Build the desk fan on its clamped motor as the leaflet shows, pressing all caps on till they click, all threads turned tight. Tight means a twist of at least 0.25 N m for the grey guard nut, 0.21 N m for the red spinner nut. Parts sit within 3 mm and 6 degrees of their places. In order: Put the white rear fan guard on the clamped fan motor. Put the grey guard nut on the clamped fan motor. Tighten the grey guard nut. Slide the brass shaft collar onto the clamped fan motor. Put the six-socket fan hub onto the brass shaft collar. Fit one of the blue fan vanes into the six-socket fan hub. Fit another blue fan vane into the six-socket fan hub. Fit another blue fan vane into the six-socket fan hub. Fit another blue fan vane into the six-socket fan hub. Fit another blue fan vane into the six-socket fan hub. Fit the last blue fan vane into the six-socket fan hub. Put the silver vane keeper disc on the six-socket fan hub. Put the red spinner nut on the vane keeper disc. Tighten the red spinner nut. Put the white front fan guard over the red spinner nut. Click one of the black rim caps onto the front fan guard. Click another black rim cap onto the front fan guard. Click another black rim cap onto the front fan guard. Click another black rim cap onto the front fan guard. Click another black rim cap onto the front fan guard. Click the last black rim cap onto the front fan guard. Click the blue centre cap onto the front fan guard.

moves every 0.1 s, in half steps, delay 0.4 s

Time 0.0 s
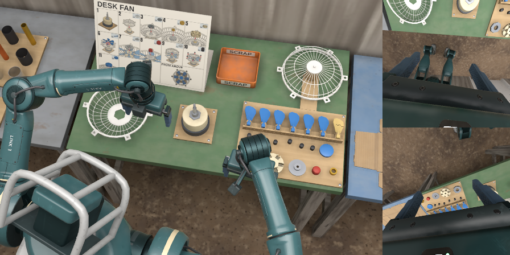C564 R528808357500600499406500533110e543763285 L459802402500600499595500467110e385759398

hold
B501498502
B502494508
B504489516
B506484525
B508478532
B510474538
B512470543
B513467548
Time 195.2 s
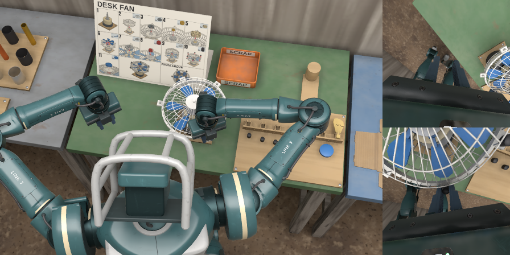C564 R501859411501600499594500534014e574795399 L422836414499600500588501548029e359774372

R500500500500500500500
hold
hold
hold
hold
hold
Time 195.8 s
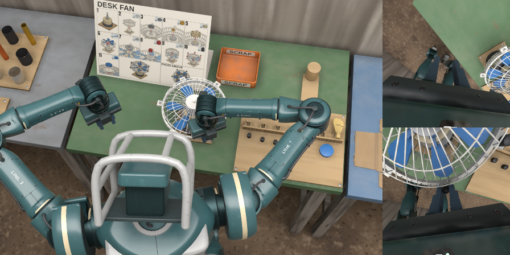C564 R501859411501600499594500534014e574795399 L422836413499600500588501548029e359774372

hold
hold
R500500500500500500513
hold
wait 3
R500482500
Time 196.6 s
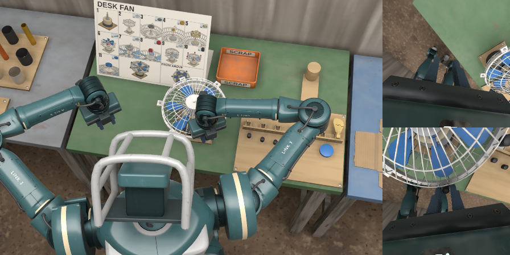C564 R501859411501600499594500534027e574795399 L422836413499600500588501548029e359774372

R500454500502500499500
R528450504502504499500
R575470507500510500500
R608494512500516500500
R621514515500518500500
R621528515500518500500
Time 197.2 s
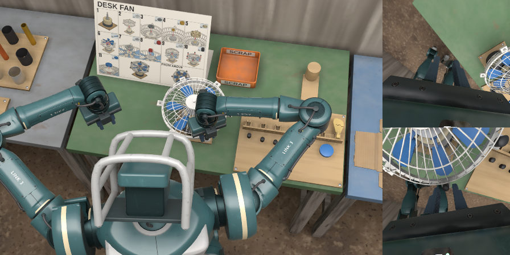C564 R501853411501600500594499534027e576793397 L422836413499600500588501548029e359774372

R621534515500520500500
R621538515501520498500
R619544515501520498500
R615548514502520499500
R614554512502518499500
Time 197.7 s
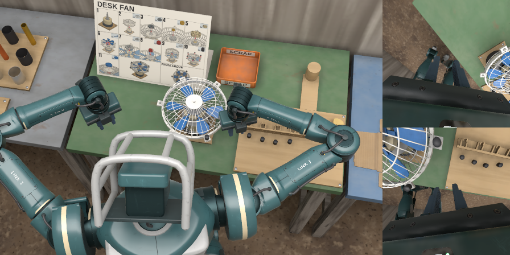C564 R530854415500600499598500519027e595800371 L422836413500600500588500548029e359774372

R603562511499518498500
R588568510499518498500
R560562507502512499500
R530550504502506499500
R509532502
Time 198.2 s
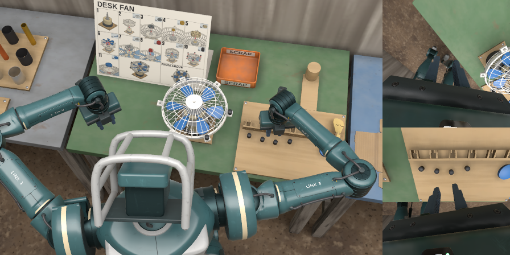C564 R562867418500600500600500501027e600804354 L422836413499600500588500548029e359774372

hold
hold
hold
hold
R501510502
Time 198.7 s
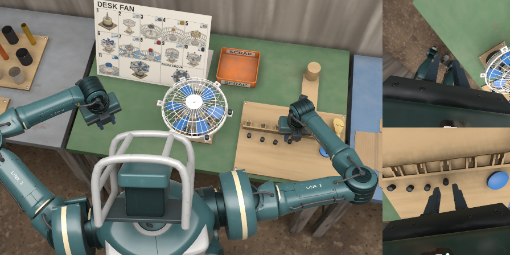C564 R573881420500600500600500493027e600804353 L422836413499600500588501548029e359774372

R501522502
R500526500
R500524500
R500522500
R500520500
hold
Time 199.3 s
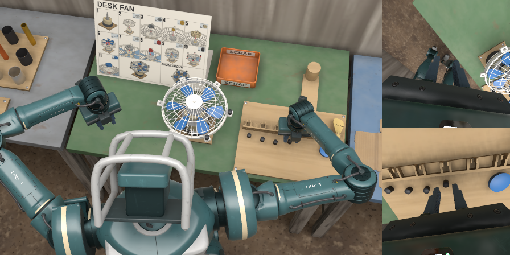C564 R573883420500600500600500493027e600804355 L422836413499600500588501548029e359774372

hold
R500500500
hold
R500500500500500500473
hold
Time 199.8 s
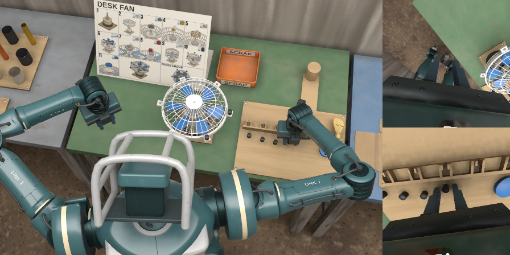C564 R573888420500600500600500493027e600805356 L422836413499600500588501548029e359774372

hold
hold
R500496500
R494476500500502500500
R484452501500504500500
R454432499498510501500
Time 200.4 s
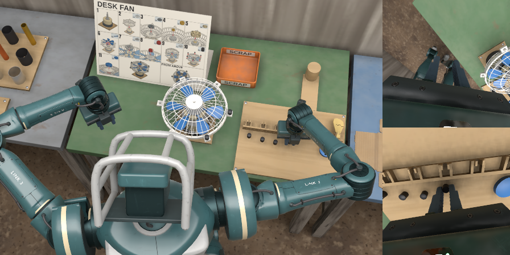C564 R573888420500600500600500493014e600805356 L422836413499600500588501548029e359774372

R425420499498516501500
R403422497499520498500
R393432496500520500500
R386440496499520502500
R384444496499520502500
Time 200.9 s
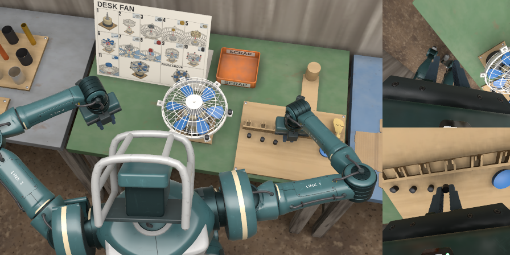C564 R566876420500600500599500488014e600804356 L422836413499600500588501548029e359774372

R382450497498522501500e461482587
R380454498500522500500e449476596
R378456496500520500500e441474597
R377460494499520502500e431476593
R377466494499522502500e418474591
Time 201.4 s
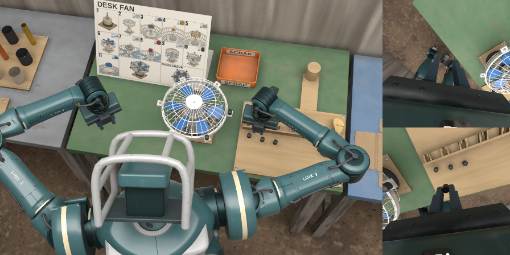C564 R537859419500600500595500469014e593801374 L422836413499600500588501548029e360774372

R376470497501522502500
R374478495500520500500
R374486495498520501500
R376500495501520502500
R388518495501518502500
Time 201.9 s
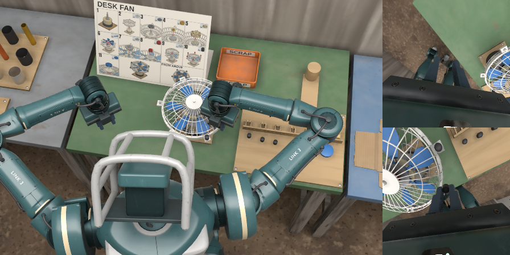C564 R504848417501600500587499452014e573794399 L422836413499600500588501548029e360774372

R424536497501514502500e431508527
R462546499501508502500e464514513
R487534500
R498518501
R501508502
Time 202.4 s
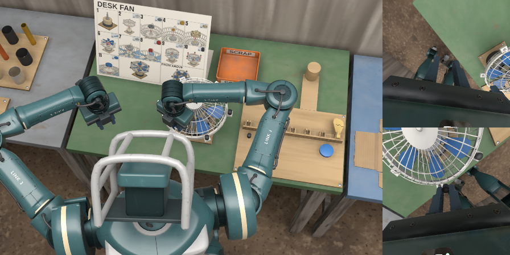C564 R472848416501600499578499437014e545793414 L422836413499600500588501548029e360774372

hold
hold
hold
R502500501
R505504503
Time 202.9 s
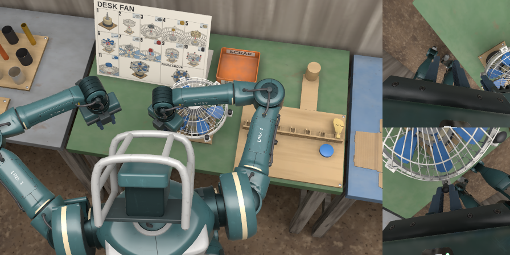C564 R469854416500600499576500435014e544795414 L422836413499600500588501548029e359774372

R507508502501500498500
R504510501
R500510500
R500510500
R500510500
R500510500
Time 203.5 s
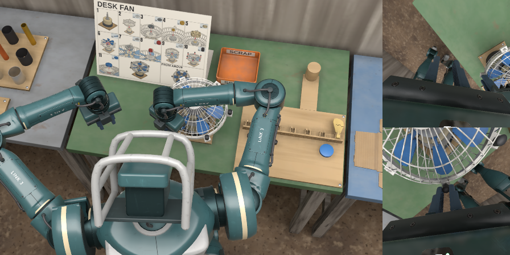C564 R470856417501600500576499435014e544796414 L422836413499600500588501548029e359774372

R500510500
R500510500
R500516500
R500518500
R500522500
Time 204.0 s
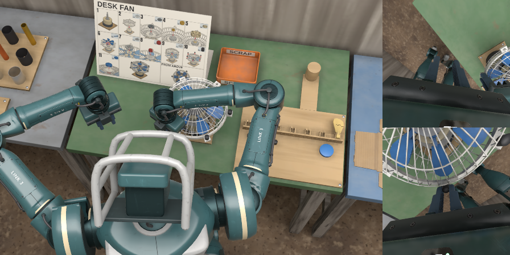C564 R470858417501600500576499435014e544797415 L422836413499600500588501548029e359774372

R500500500
hold
hold
hold
hold
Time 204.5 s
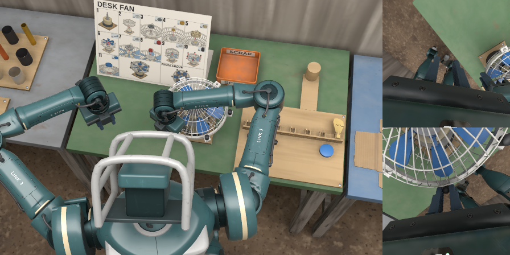C564 R470859417501600500576499435014e544797415 L422836413499600500588501548029e359774372

hold
R500492500
R500488500
hold
hold
R499500498
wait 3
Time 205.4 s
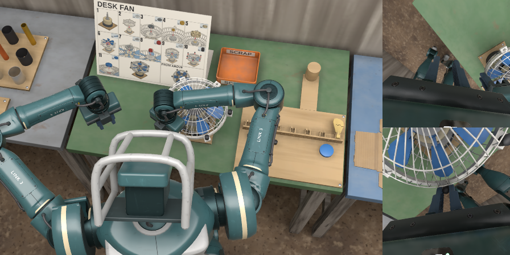C564 R470859417501600500576499435014e544797415 L422836414499600500588501548029e359774372

R499498498498500501513
hold
R502500499500500500500
hold
R500500500
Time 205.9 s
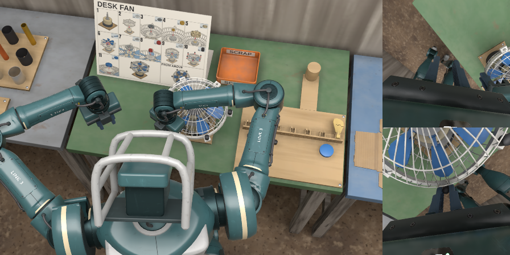C564 R470859416501600500576499435018e544797415 L422836413499600500588501548029e359774372

R500478500
R502450501
R524430503
R554424505
R587448506500498500500
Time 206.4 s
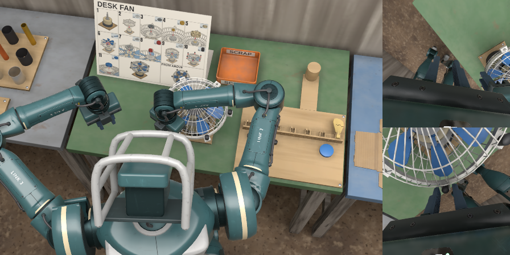C564 R470857416501600500576499435027e544797414 L422836413499600500588501548029e359774372

R610482507500496500500
R621508506500496500500
R623520506500496500500
R621530506500496500500
R619536507500496500500
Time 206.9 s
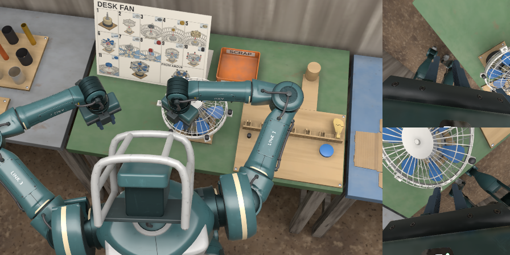C564 R487843418500600500577500436027e561791407 L422836413500600500588500548029e359774372

R616540506499496498500
R614544506499496498500
R612548507499496498500
R612552507502496499500
R610558505502496499500
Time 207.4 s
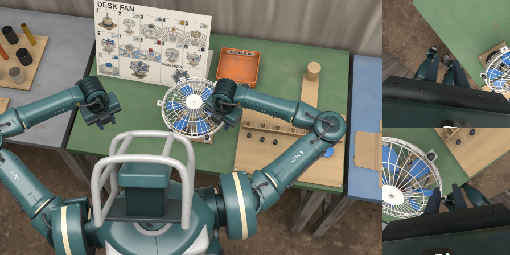C564 R519851419500600500580500439027e586799385 L422836413500600500588500548029e359774372

R606564505500496500500
R593568504499496498500
R578570504
R551560502500498500500
R525546501
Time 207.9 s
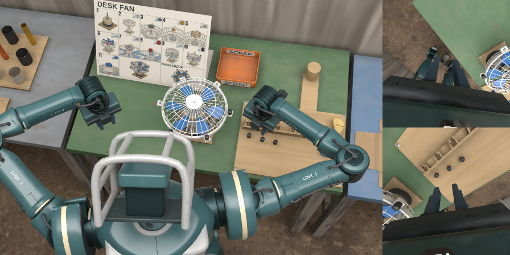C564 R549866421499600500582501442027e597804364 L422836413499600500588500548029e359774372

R509526502
R501510502
hold
hold
R499510498
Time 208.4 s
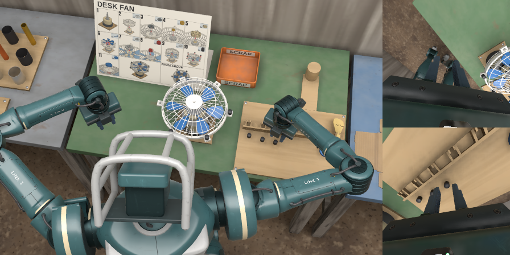C564 R561880422499600500583501444027e599805360 L422836413499600500588501548029e359774372

R499520498499498498500
R499526498
R500524500
R500522500
R500520500
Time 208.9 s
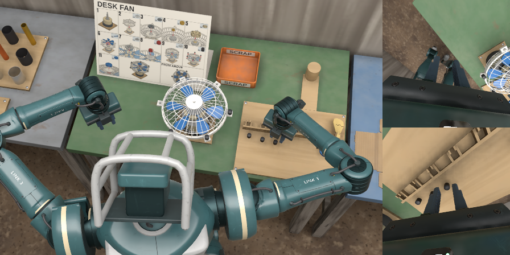C564 R561882421500600500583500444027e598805361 L422836413499600500588501548029e359774372

hold
hold
R500500500
hold
R500500500500500500473
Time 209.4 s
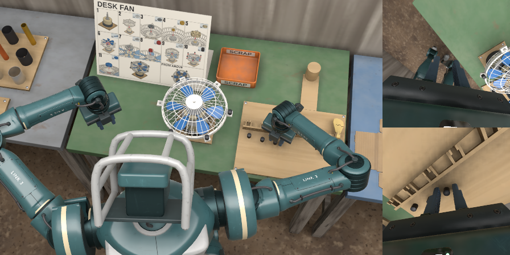C564 R561888421500600500583500444027e598806362 L422836413499600500588501548029e359774372

hold
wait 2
R500496500
R498480501
R493458506
R477432519500502500500
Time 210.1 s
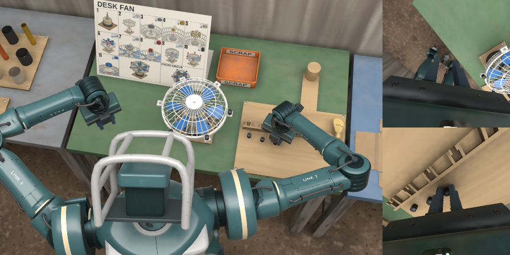C564 R561888421500600500583500444014e598806362 L422836413499600500588501548029e359774372

R458418535500504500500e491490534
R442420550500506500500e480486558 Le499498498
R434428559499506498500
R429436564499504498500
R424442566500504500500
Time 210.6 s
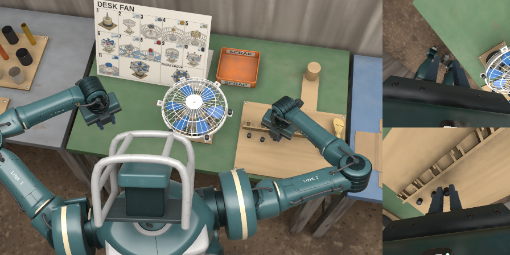C564 R557877424500600500583500444014e597804364 L422836413499600500588501548029e359774372

R420448569500506500500
R418454570500506500500
R417458572502506499500
R416462570e423480572
R420470569502504499500e419480565
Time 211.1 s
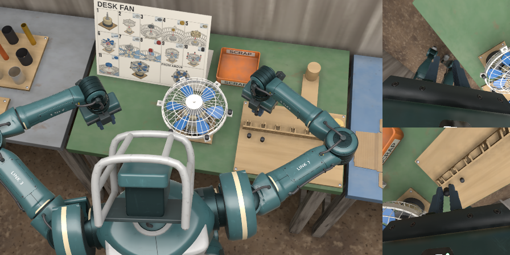C564 R539858440501600500580499440014e586800386 L422836413499600500588501548029e360774372

R429480563502504499500e422482554
R447500547502504501500e444494535
R469514528e466504520
R487516512e484512511
R497510503500500500500e495506504
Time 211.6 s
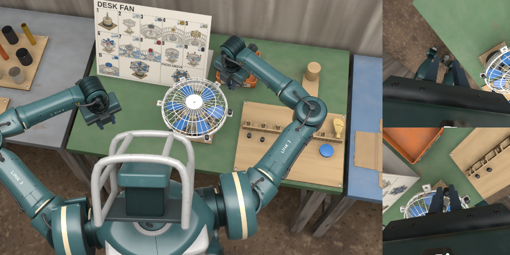C564 R517848459501600499577499436014e565795405 L422836413499600500588501548029e360774372

hold
R502502499
hold
hold
hold
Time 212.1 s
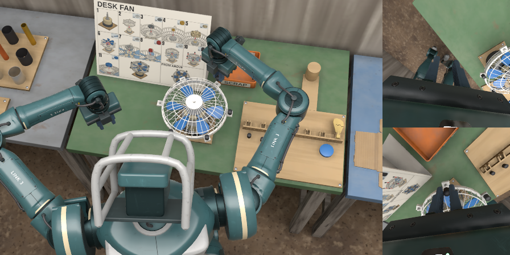C564 R511851464501600500576499435014e560797408 L422837413499600500588501548029e360774372

R496504501498500501500
R494508500
R496510499
R500512500
R500512500
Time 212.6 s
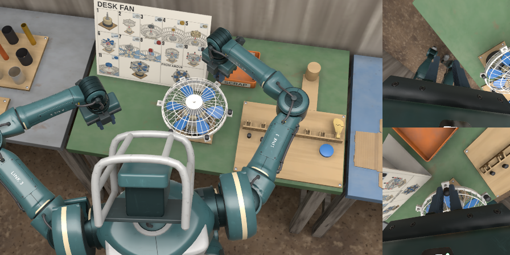C564 R511851464501600500576499435014e560797408 L422836413499600500588501548029e360774372

R500512500
R500510500
R500510500
R500512500
R500512500
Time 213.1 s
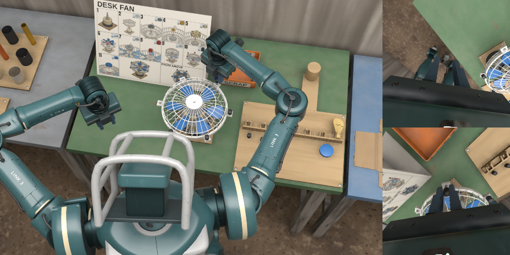C564 R510854464500600499576499435014e559798409 L422836413499600500588501548029e360774372

R500510500
R500510500
R500512500
R500512500
R500514500
